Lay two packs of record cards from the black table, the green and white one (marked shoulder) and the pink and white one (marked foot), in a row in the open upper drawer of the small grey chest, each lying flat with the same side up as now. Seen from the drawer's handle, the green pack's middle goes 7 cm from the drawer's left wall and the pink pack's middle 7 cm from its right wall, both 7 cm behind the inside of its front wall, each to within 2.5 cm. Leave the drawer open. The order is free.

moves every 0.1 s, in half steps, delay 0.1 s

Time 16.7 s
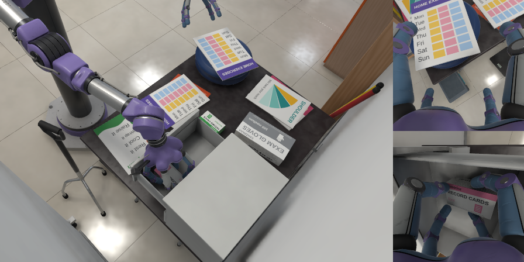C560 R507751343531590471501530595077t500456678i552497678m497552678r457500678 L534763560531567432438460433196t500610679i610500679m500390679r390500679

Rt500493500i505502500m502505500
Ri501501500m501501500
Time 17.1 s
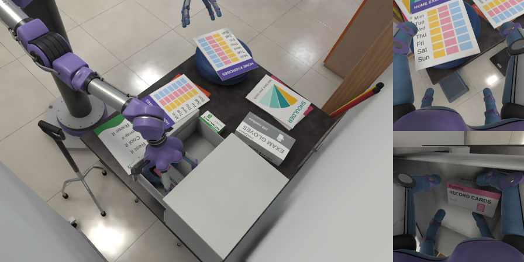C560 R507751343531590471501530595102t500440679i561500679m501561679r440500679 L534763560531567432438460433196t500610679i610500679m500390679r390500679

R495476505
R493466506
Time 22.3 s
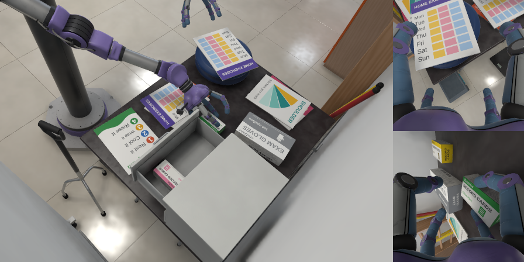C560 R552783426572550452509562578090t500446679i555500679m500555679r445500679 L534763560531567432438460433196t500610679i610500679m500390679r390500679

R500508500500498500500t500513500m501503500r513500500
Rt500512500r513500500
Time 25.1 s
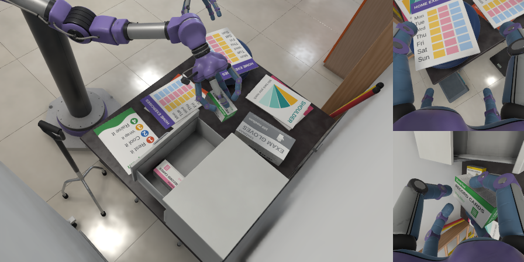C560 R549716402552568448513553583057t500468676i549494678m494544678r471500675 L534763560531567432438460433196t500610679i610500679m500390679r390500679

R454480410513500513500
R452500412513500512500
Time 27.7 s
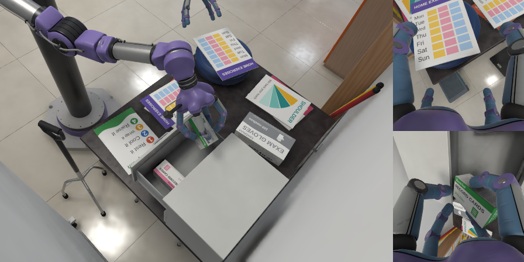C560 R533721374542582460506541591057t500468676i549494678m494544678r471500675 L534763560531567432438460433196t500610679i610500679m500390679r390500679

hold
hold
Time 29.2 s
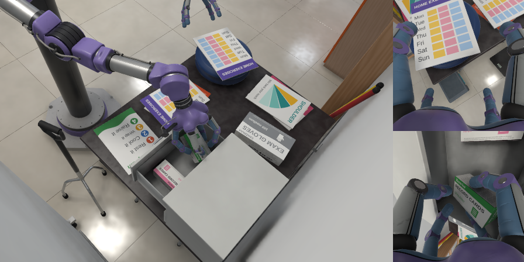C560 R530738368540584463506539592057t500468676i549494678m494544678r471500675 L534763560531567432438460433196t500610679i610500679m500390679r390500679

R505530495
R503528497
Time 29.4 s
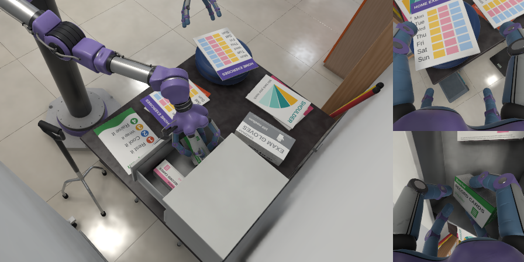C560 R531743368540584463506539592057t500468676i549494678m494544678r471500675 L534763560531567432438460433196t500610679i610500679m500390679r390500679

R502524498
R502524500
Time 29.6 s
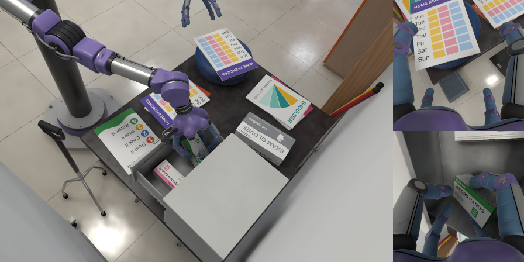C560 R531746367540584463505539592057t500468676i549494678m494544678r471500675 L534763560531567432438460433196t500610679i610500679m500390679r390500679

R502514500
R500506500
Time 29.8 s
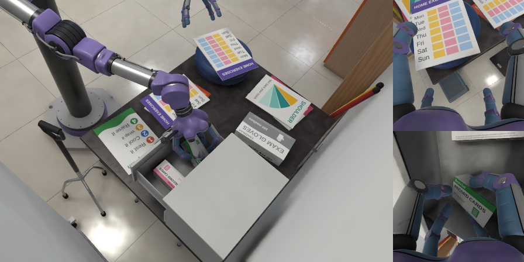C560 R531748367540584463506539592056t500468676i549494678m493544678r471500675 L534763560531567432438460433196t500610679i610500679m500390679r390500679

hold
hold
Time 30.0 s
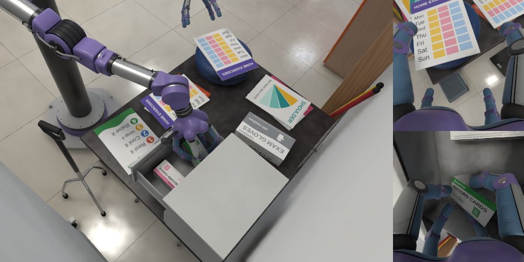C560 R532749367540583463506539592056t500468676i549494678m493544678r471500675 L534763560531567432438460433196t500610679i610500679m500390679r390500679

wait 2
Rt500499500i491504497m504492498r499500500
Rt500490501i497504498m504499499r490500502
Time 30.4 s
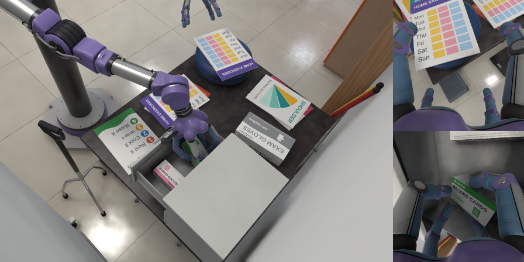C560 R531749367540584463506539592056t500468676i548493678m493544678r471500675 L534763560531567432438460433196t500610679i610500679m500390679r390500679

Rt500478503i507504500m504510501r477500504
Rt500474502i512504501m504516501r471500503
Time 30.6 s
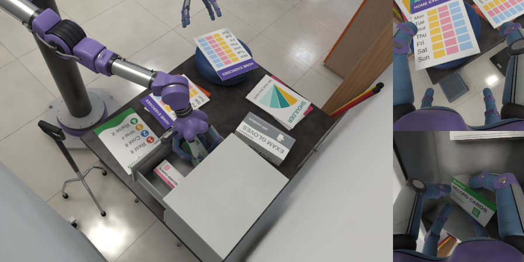C560 R531749367540584463506539592063t500463677i549493678m493545678r466500676 L534763560531567432438460433196t500610679i610500679m500390679r390500679

Ri511504501m504515501r478500502
Ri508504501m504510501
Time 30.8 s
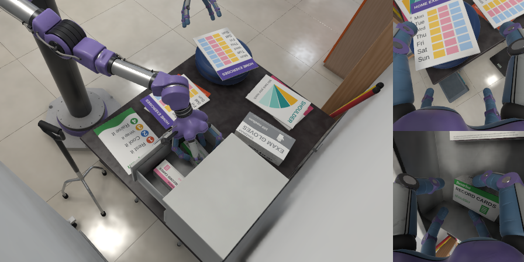C560 R531749367540584463506539592091t500445679i556497678m496555678r447500678 L534763560531567432438460433196t500610679i610500679m500390679r390500679

Rt500497500i503503500m503504500
Ri500502500m502500500
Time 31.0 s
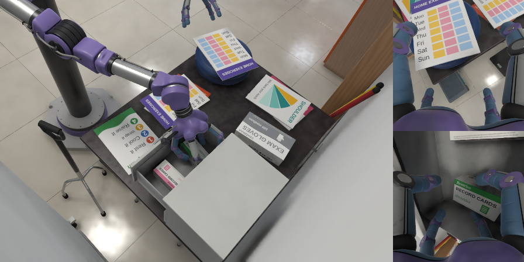C560 R531749367540584463506539592101t500440678i561499679m499561679r441500679 L534763560531567432438460433196t500610679i610500679m500390679r390500679

R500496502i499500500
R495482505
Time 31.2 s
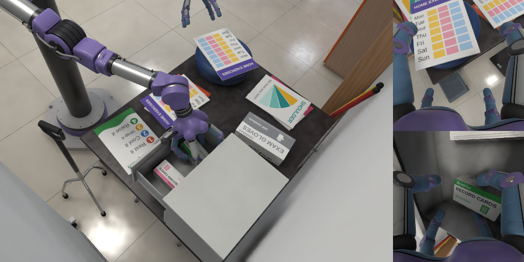C560 R531749367540584463506539592102t500440678i561500679m500561679r440500679 L534763560531567432438460433196t500610679i610500679m500390679r390500679

R492470508
R491462506
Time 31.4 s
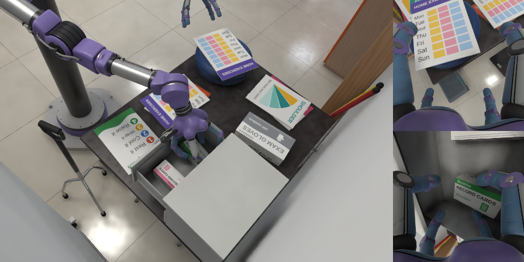C560 R531746368540584463506539592102t500440678i560500679m500561679r440500679 L534763560531567432438460433196t500610679i610500679m500390679r390500679

R493458506500498502500
R495452505
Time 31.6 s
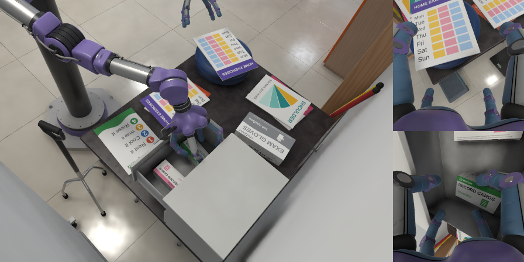C560 R530742369540584463505539592101t500440678i560500679m500560679r440500679 L534763560531567432438460433196t500610679i610500679m500390679r390500679

R495448505
R495442505
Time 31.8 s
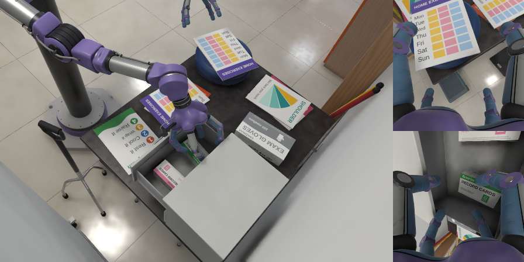C560 R529737369540584463504539592101t500440678i560500679m500560679r440500679 L534763560531567432438460433196t500610679i610500679m500390679r390500679

R495432505
R493420508498500498500
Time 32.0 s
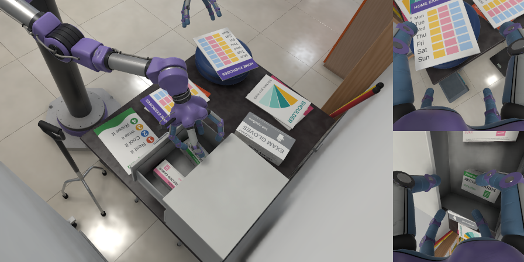C560 R529730370540584463505539592101t500440678i560500679m500560679r440500679 L534763560531567432438460433196t500610679i610500679m500390679r390500679

R490416510495500495500
R481418518492500492500
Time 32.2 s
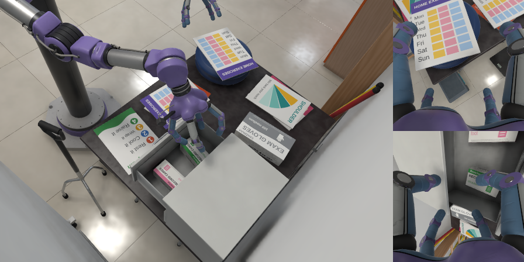C560 R528722371541583462505540592101t500440678i560500679m500560679r440500679 L534763560531567432438460433196t500610679i610500679m500390679r390500679

R473422526487500487500
R463432535484500483500
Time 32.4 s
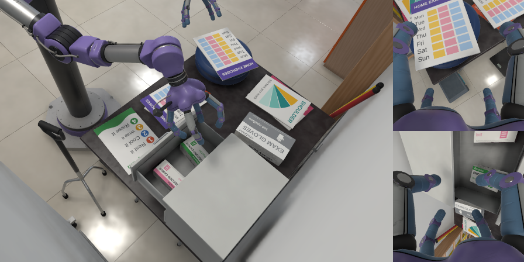C560 R526713373545580459507543590101t500440678i560500679m500560679r440500679 L534763560531567432438460433196t500610679i610500679m500390679r390500679

R456442540482502481500
R454454543484502483500
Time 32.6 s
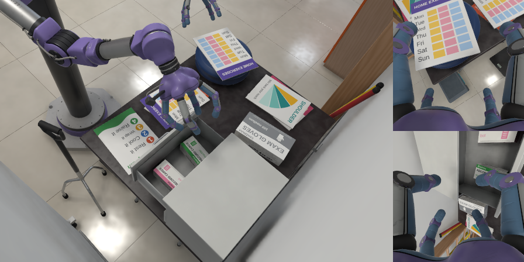C560 R521705377550573454510548587101t500440678i560500679m500560679r440500679 L534763560531567432438460433196t500610679i610500679m500390679r390500679

R456466542487500487500
R468480530490500492500
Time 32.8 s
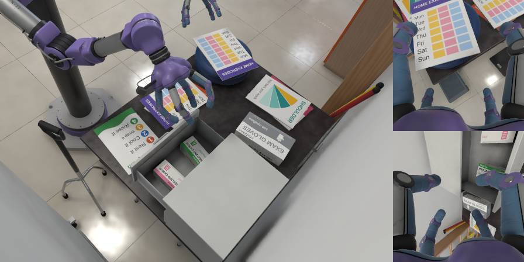C560 R517700381554567450514552584101t500440678i560500679m500560679r440500679 L534763560531567432438460433196t500610679i610500679m500390679r390500679

R487494513
hold
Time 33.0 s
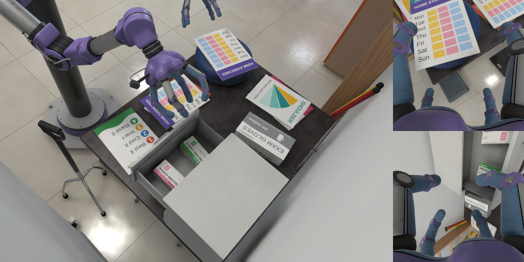C560 R514698384556564448515554583101t500440678i560500679m500560679r440500679 L534763560531567432438460433196t500610679i610500679m500390679r390500679

R500502500500500500500
hold
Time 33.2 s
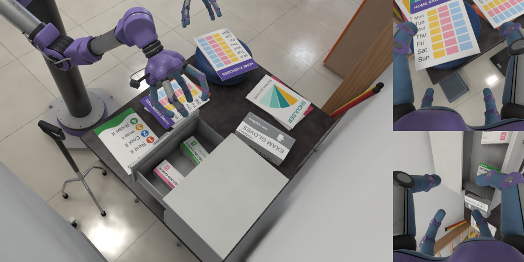C560 R514698384556564448515554583101t500440678i560500679m500560679r440500679 L534763560531567432438460433196t500610679i610500679m500390679r390500679

R500500500
hold
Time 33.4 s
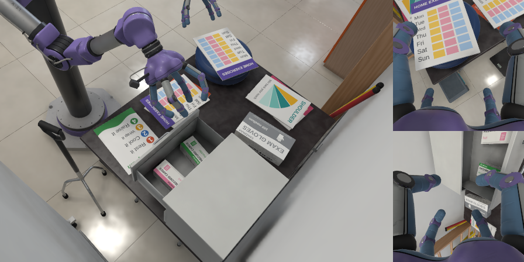C560 R514698384556564447515555582101t500440678i560500679m500560679r440500679 L534763560531567432438460433196t500610679i610500679m500390679r390500679

hold
hold
hold
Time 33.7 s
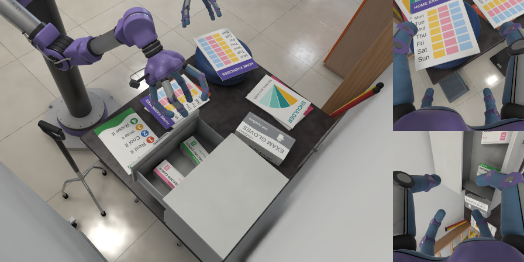C560 R514698384556564447515554583101t500440678i560500679m500560679r440500679 L534763560531567432438460433196t500610679i610500679m500390679r390500679

hold
hold
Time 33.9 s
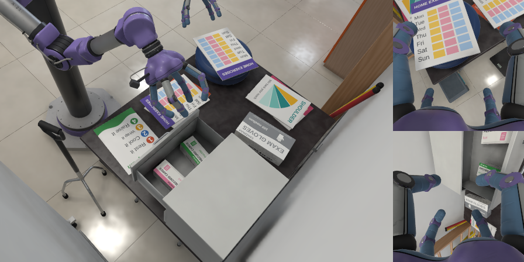C560 R514698384556564448515554583101t500440678i560500679m500560679r440500679 L534763560531567432438460433196t500610679i610500679m500390679r390500679

hold
hold
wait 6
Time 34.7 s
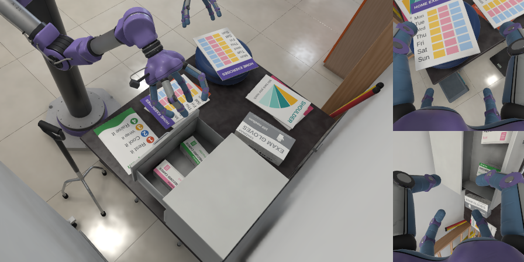C560 R514698384556564448515554583101t500440678i560500679m500560679r440500679 L534763560531567432438460433196t500610679i610500679m500390679r390500679

done
